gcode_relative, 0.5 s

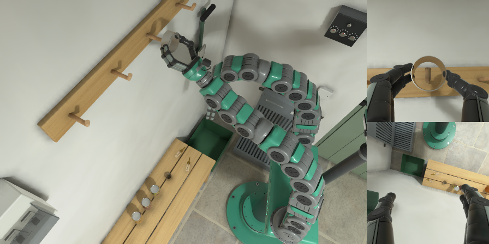R 559 -214 701, 0 0 -100, 0 100 0, 126, tips 0 -75 146, 12 74 147, -12 74 147. L 731 -92 1207, 78 -31 55, -32 -94 -7, 57, tips 0 39 146, 12 -35 147, -12 -35 147. Camera 553 539 1864, 10 -47 -88, -97 -23 2

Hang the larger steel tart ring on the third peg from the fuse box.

T2 G91 G1 X34.6 Y-10.6 Z-8.2 A0.0 B0.0 C0.0 S41.6
